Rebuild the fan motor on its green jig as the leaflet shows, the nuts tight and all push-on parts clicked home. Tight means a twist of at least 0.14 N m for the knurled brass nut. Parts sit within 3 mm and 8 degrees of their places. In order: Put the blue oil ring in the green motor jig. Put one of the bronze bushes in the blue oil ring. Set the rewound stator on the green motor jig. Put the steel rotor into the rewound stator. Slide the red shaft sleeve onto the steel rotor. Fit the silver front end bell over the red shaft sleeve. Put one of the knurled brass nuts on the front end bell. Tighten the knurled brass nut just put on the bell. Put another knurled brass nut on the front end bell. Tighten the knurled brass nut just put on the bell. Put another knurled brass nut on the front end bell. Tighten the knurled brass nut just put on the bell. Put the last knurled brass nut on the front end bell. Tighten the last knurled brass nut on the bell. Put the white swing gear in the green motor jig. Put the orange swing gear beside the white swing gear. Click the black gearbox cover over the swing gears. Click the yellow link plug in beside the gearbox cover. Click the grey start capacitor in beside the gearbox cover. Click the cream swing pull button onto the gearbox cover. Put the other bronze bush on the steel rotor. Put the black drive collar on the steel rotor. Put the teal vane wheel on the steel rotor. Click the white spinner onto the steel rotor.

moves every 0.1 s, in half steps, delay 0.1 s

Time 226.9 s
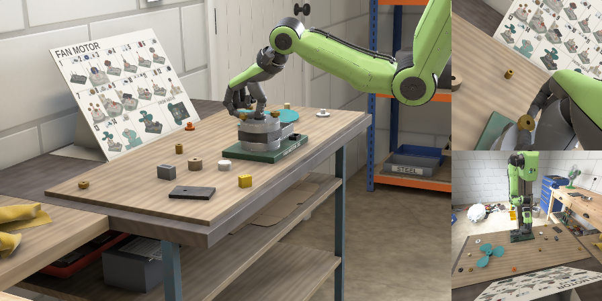C517 R508600635500600500417500556011t519529607i518566609m506544570r490542562e597575607

Rt489501500i510498500
Rt487502500i511496500
Rt491503500i507495499
Rt496505500i501495499
Rt501506499i498493498
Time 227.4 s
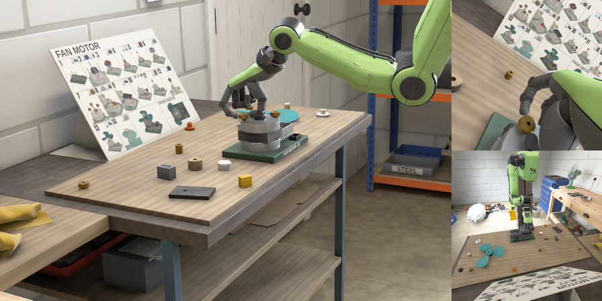C517 R508600635500600500417500556008t508531606i530563609m506544570r490542562e597575607

Rt503507499i496493498
Rt504504499
Ri496495498
Rt505503499i495496498
Rt506502499i494496498
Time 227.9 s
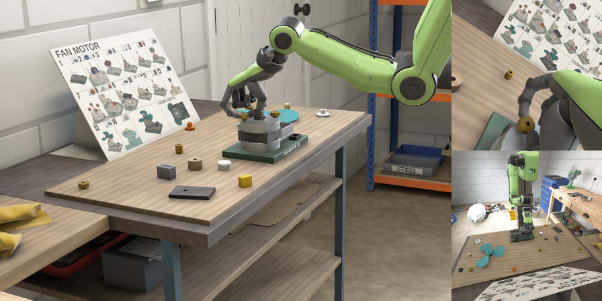C517 R508600635500600500417500556003t509534606i529560609m506544570r490542562e597575607

Rt507502498i494496497
Rt507503498i494495497
Rt507503498i495495497
Rt506503497i496494497
hold
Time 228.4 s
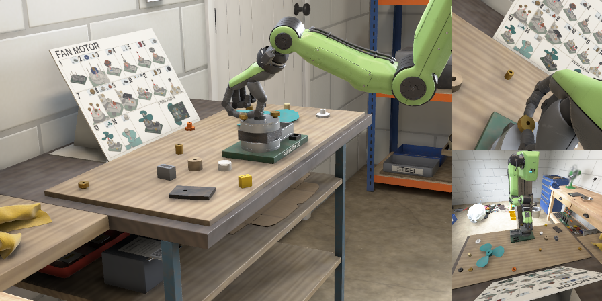C517 R508600635500600500417500556006t516532607i521563609m506544570r490542562e597575607

Rt502499500i498500500
Rt501497500i499503500
Rt500497500i500504500
Rt496498500i504502500
Rt491500500i509500500
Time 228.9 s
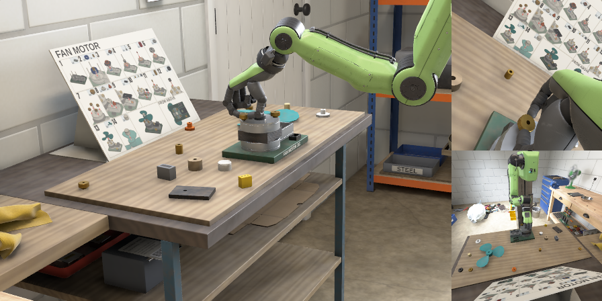C517 R508600635500600500417500556012t519529607i518566609m506544570r490542562e597575607

Rt488502500i512496500
Rt489503500
Rt494504500i503495499
Rt499506499i498494498
Rt502507499i496492498
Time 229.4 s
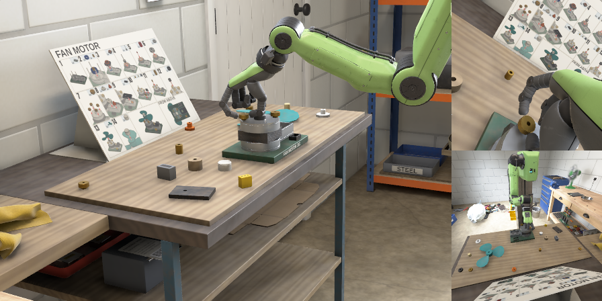C517 R508600634500600500417500556007t507532606i530562609m506544570r490542562e597575607

Rt504505499
Ri496495498
Rt505503499
Rt506502499i495496498
Rt507502499i495496498
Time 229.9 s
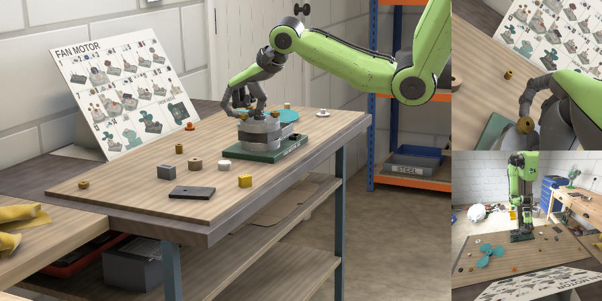C517 R508600635500600500417500556003t508534606i528560609m506544570r490542562e597575607

Rt508502498i494496497
Rt508503498i494495497
Rt508503498i495494497
hold
Rt503498499i498499499
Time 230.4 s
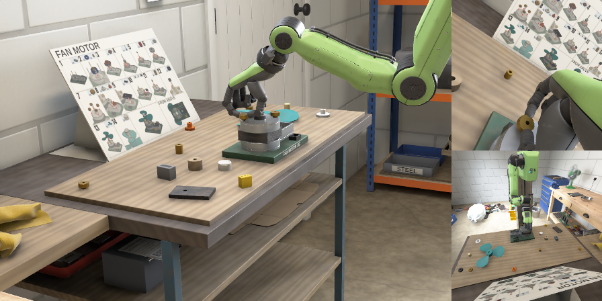C517 R508600635500600500417500556007t516532607i520563609m506544570r490542562e597575607

Rt502498499i499502499
Rt501497500i499504500
Rt499498500i502503500
Rt493499500i507501500
Rt488501500i511498500
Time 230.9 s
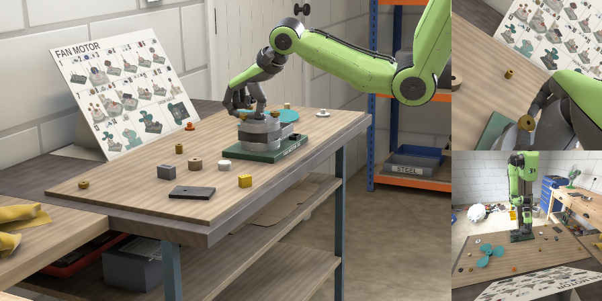C517 R508600635500600500417500556012t519529606i518566608m506544570r490542562e597575607

Rt487503500i510496500
Rt493504500i506495500
Rt498505500i501494499
Rt502506499i497492498
Rt503507499i496493498
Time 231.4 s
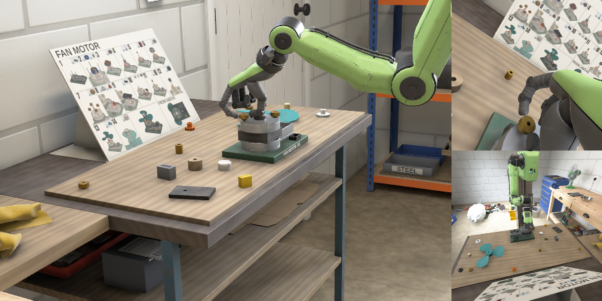C517 R508600635500600500417500556004t508533606i530560608m506544570r490542562e597575607

Rt503504499
Rt504503499i496496498
Rt505503499i495496498
Rt506502499i494496498
Rt507503498i494496497
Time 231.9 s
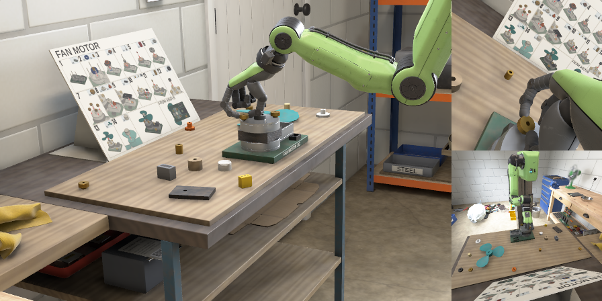C517 R508600635500600500417500556004t511533607i526561609m506544570r490542562e597575607

Rt507503498i494495497
Rt507503497i495495497
Rt506503498
Rt505504498i498494498
Rt502498500i498501500
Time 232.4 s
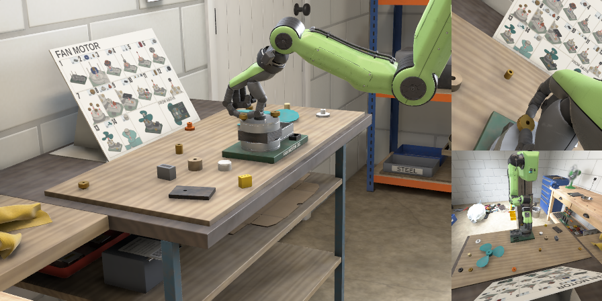C517 R508600635500600500417500556007t518531607i519563609m506544570r490542562e597575607

Rt502497500i499504500
Rt500497500
Rt495498500i505502500
Rt490500500i510499500
Rt487503500i512496500
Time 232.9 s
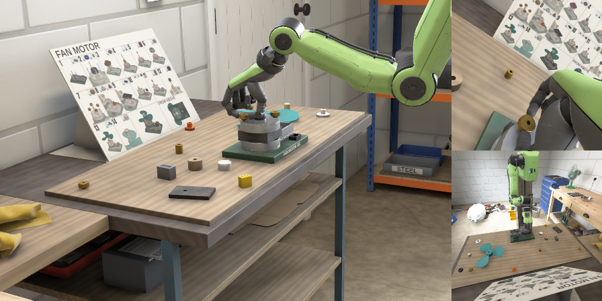C517 R508600635500600500417500556012t514528607i523567609m506544570r490542562e597575607

Rt490504500i508495500
Rt495505499i502494499
Rt500506499i498493498
Rt503507499i496492498
Rt504504500
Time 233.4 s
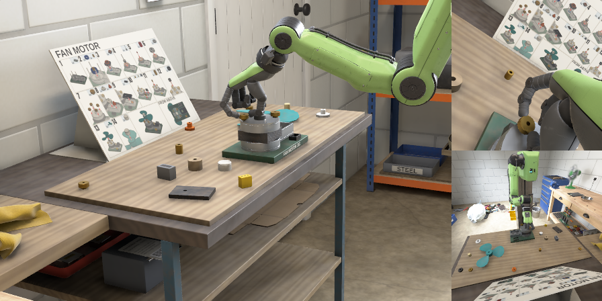C517 R508600635500600500417500556002t508535606i529559608m506544570r490542562e597575607

Ri496495498
Rt505503499i495496498
Rt506502498i494496497
Rt507502498i494496497
Rt507503498i494496497
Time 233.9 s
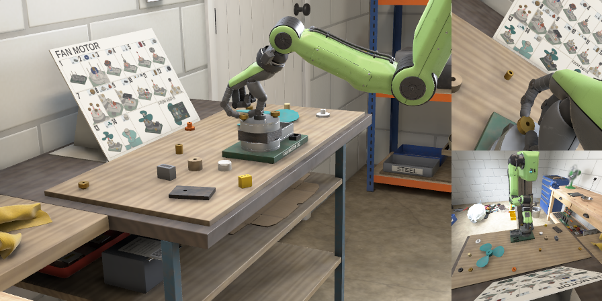C517 R508599635500600500417500556005t511533607i525562609m506544570r490542562e597575607

Rt507503498i494495497
Rt506503498
Rt506504497i498494497
Rt503499499i499499499
Rt502497500i499503500
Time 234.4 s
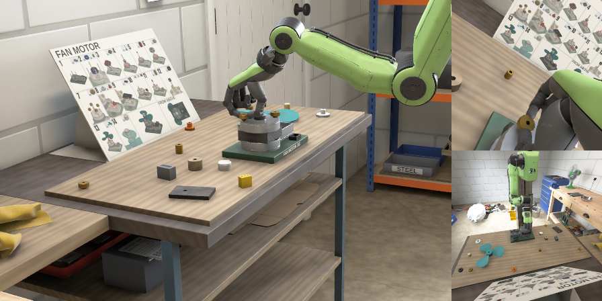C517 R508600635500600500417500556008t519531606i518563609m506544570r490542562e597575607

Ri499504500
Rt497498500i502503500
Rt492500500i508500500
Rt487501500i512497500
Rt488503500i510495500
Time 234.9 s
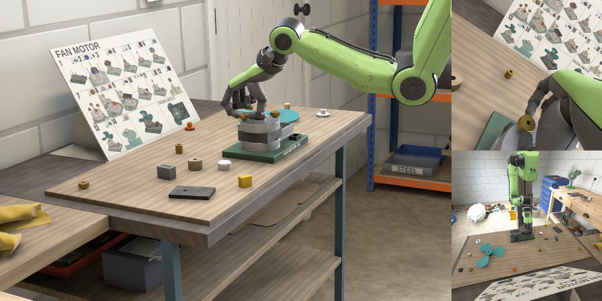C517 R508600635500600500417500556012t514529607i523566609m506544570r490542562e597575607

Rt493504500i504495500
Rt498505500i499494499
Rt502507499i496493498
Rt504505499i496494498
Rt504504499
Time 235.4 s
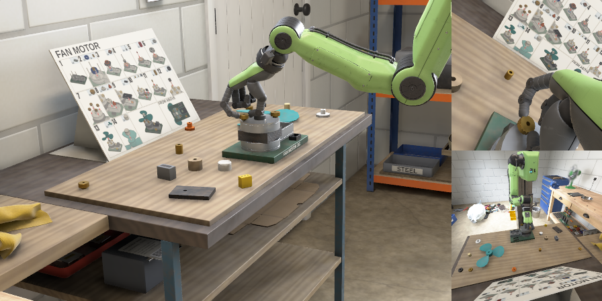C517 R508600635500600500417500556003t508534606i529560609m506544570r490542562e597575607

Rt505503499
Rt506503499i496496498
Rt507502498i495496497
Rt507502498i494496497
Rt508503498i494495497
